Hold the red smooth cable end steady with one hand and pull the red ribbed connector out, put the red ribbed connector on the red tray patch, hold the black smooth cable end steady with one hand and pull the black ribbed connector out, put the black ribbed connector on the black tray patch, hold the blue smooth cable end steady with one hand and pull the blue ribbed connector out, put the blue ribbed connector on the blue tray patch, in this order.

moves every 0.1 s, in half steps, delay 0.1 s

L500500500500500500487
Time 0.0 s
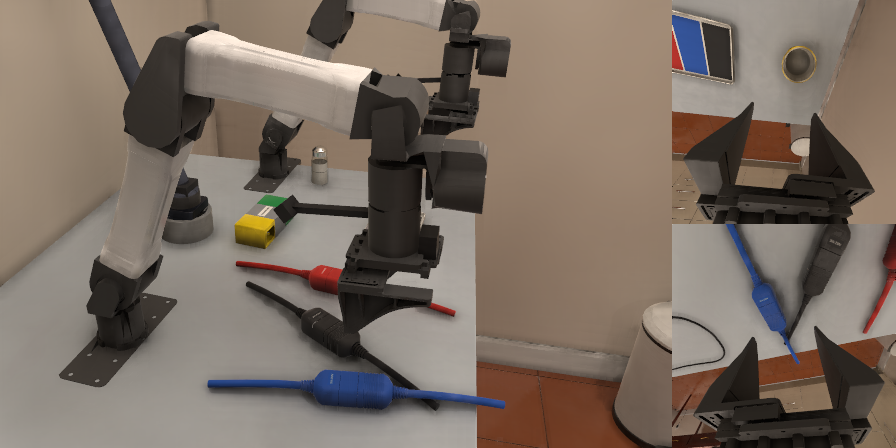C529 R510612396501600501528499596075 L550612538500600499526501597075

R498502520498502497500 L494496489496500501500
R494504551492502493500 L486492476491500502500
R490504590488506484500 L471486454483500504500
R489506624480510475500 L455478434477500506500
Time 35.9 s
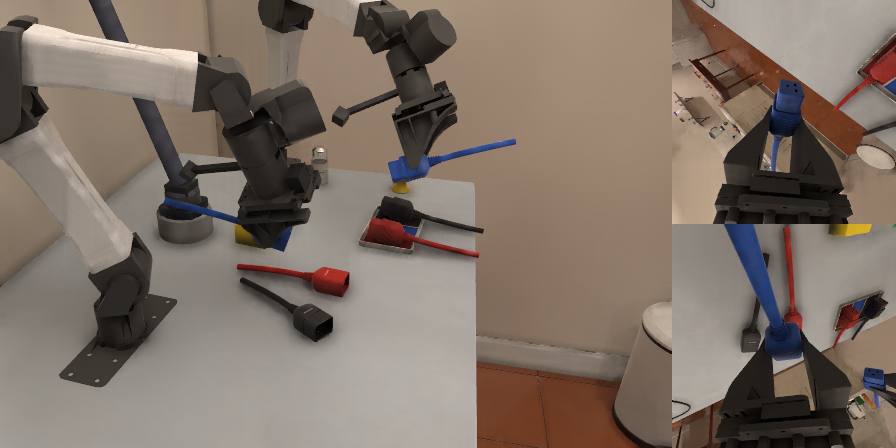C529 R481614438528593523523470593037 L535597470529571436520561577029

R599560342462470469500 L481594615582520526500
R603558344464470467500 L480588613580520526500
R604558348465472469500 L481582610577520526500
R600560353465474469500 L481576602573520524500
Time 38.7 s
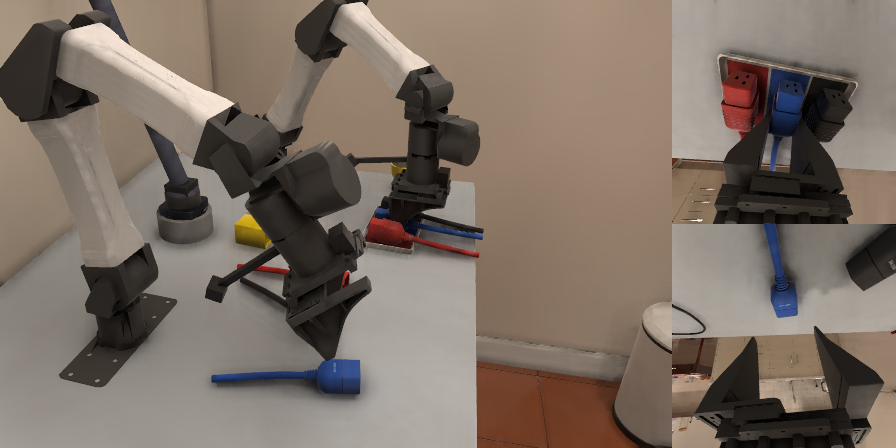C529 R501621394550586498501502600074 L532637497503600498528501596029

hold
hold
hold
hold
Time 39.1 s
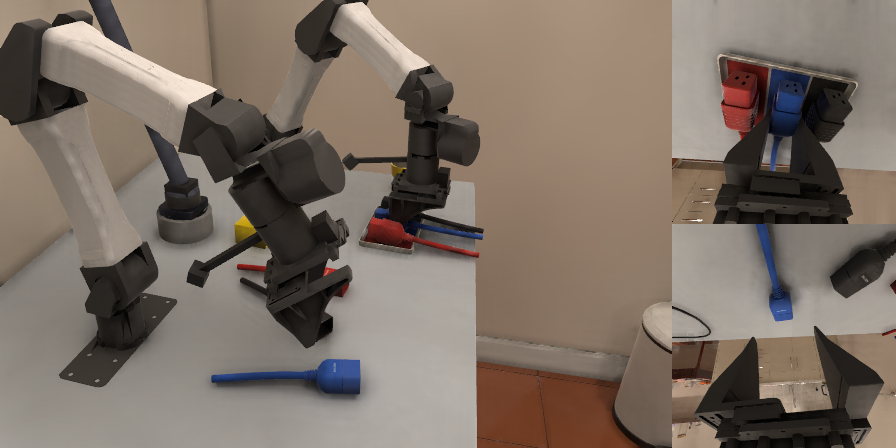C529 R496619396547588499501500600074 L532637497503600498528501596029

L509510495498498497510
L509510495498498497507
hold
hold
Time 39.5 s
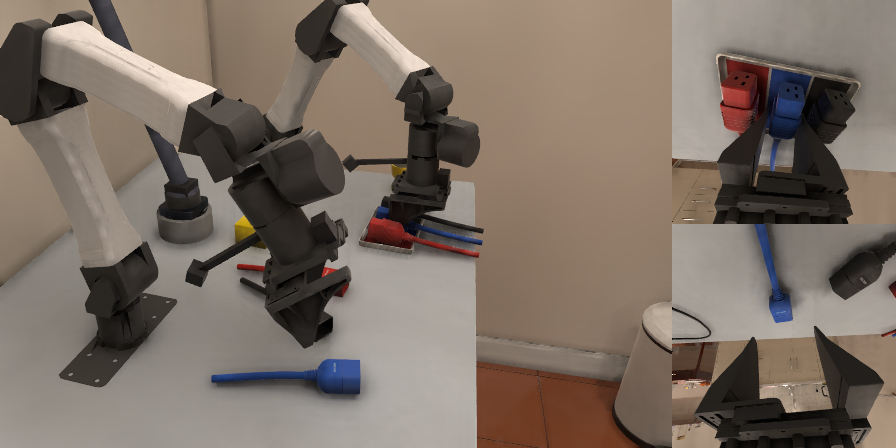C529 R496619396547588499501500600074 L532637497504600497528501596036

L503504498
hold
L502502499
L500488500
L500472500
L500448500
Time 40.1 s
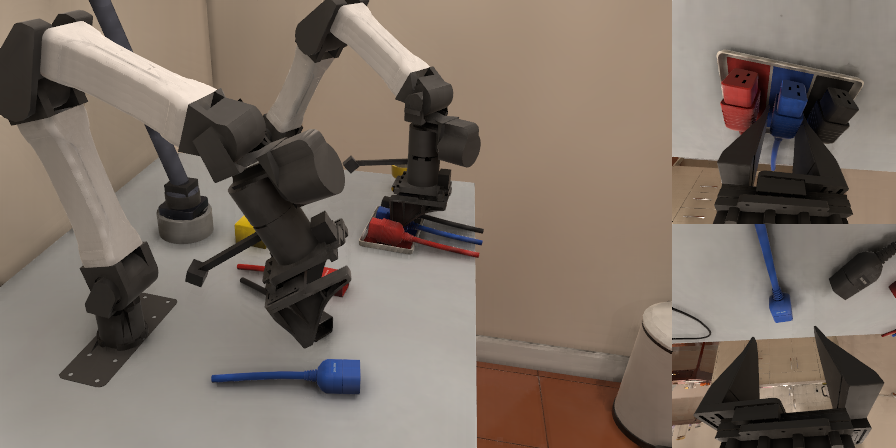C529 R496619396547588499501500600074 L533637496504600497528502596036

L498428501
L491416507
L480414516504498502539
L465414533
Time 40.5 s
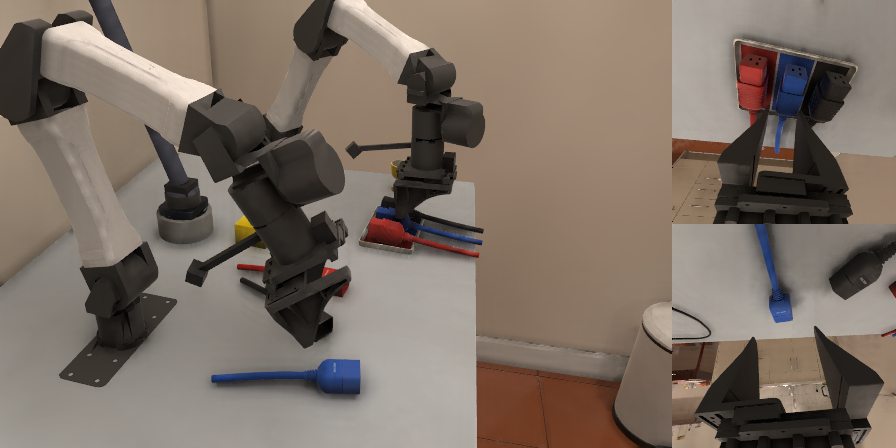C529 R496619396547588499501500600074 L534626495507600495528503596047

L452416546
L449428551
L450446550
L462468538
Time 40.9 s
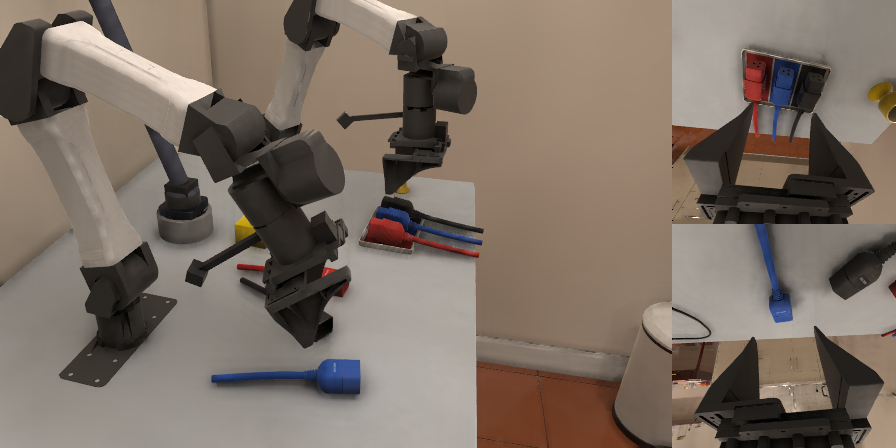C529 R496619396547588499501500600074 L529616499507600495528503596075

hold
hold
hold
hold
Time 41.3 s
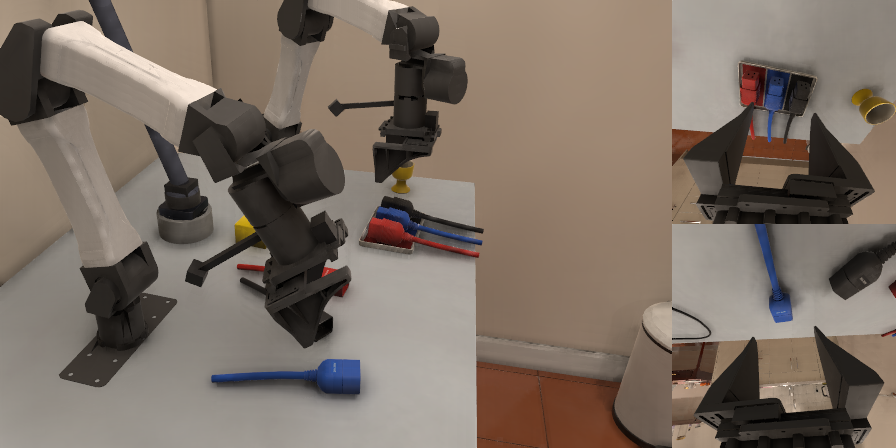C529 R496619397547588499501500600074 L525613503505600497528502596075

hold
hold
hold
hold
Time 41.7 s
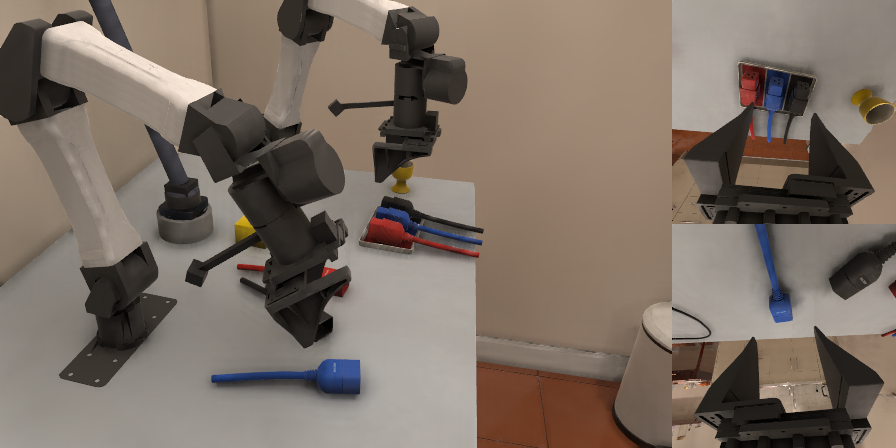C529 R496619397547588499501500600074 L525613503505600497528502596075

hold
hold
hold
hold
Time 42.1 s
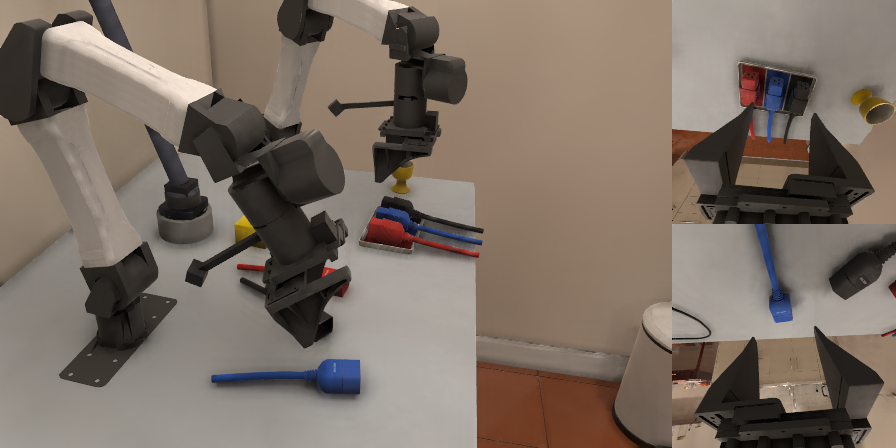C529 R496619397547588499501500600074 L525613503505600497528502596075

done
